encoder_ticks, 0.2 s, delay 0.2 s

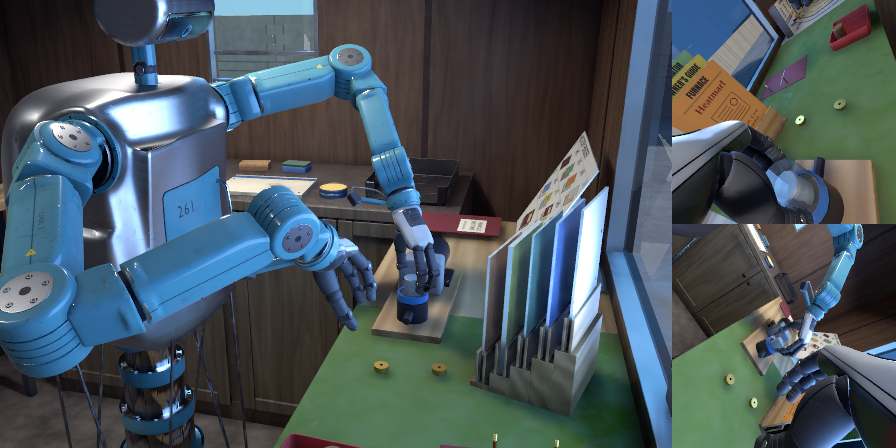R joints 56 56 -47 113 -86 59 128, 470 -170 185, 34 15 -93, 0 99 16, 50, tips 15 14 124, 21 79 125, 4 79 125. L joints 114 39 -135 108 71 -20 34, 494 145 94, 0 0 -100, -68 73 0, 47, tips 15 -15 124, 21 -77 126, 3 -76 125. Torso joints 339. Base. Camera 692 -978 602, -28 90 -33, 96 29 -2
2689,2690,1515,3336,1068,2723,3508,50,15,14,124,21,79,125,4,79,125,3349,2497,512,3271,2853,1817,2434,47,15,-15,124,21,-77,126,3,-76,125,339,0,0,2048

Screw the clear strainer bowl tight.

2696,2692,1512,3336,1071,2724,3510,50,15,14,124,21,80,125,4,79,125,3238,2540,670,3163,3310,1709,1730,32,17,-44,117,20,-57,121,4,-64,122,337,0,0,2048
